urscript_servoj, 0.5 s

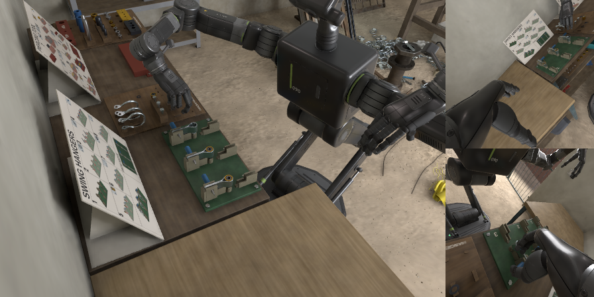R joints 120 60 -102 92 136 -83 -77, 462 -252 101, 2 3 -100, -29 96 2, 32, tips 15 24 125, 24 70 126, 6 70 125, -10 41 66, -22 39 60. L joints 128 81 -55 108 114 -109 12, 326 366 311, 0 0 -100, -87 49 0, 96, tips 15 12 123, 21 -106 124, 4 -106 125, -13 -107 122, -28 -104 102. Torso joints 171. Base. Camera 999 546 861, -48 -52 -71, -75 67 2
servoj([2.0894, 1.0453, -1.7819, 1.6129, 2.3807, -1.4432, -1.3376]) # right
rq_move(171) # right
set_thumb([0.015, 0.024, 0.125]) # right
set_index([0.024, 0.070, 0.126]) # right
set_middle([0.006, 0.070, 0.125]) # right
set_ring([-0.010, 0.041, 0.066]) # right
set_little([-0.022, 0.039, 0.060]) # right
servoj([2.2264, 1.4052, -0.9595, 1.8880, 1.9972, -1.8952, 0.2016]) # left
rq_move(0) # left
set_thumb([0.015, 0.012, 0.123]) # left
set_index([0.021, -0.106, 0.124]) # left
set_middle([0.004, -0.106, 0.125]) # left
set_ring([-0.013, -0.107, 0.122]) # left
set_little([-0.028, -0.104, 0.102]) # left
set_torso([0.171])
set_base([0.000, 0.000, 0.0000])

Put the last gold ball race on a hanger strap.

servoj([2.0626, 1.1021, -1.8014, 1.3317, 2.3269, -1.8629, -1.8420]) # right
rq_move(170) # right
set_thumb([0.015, 0.023, 0.124]) # right
set_index([0.024, 0.070, 0.125]) # right
set_little([-0.021, 0.039, 0.059]) # right
servoj([2.2268, 1.4044, -0.9592, 1.8876, 1.9971, -1.8959, 0.2018]) # left
set_base([0.000, 0.000, -0.0002])
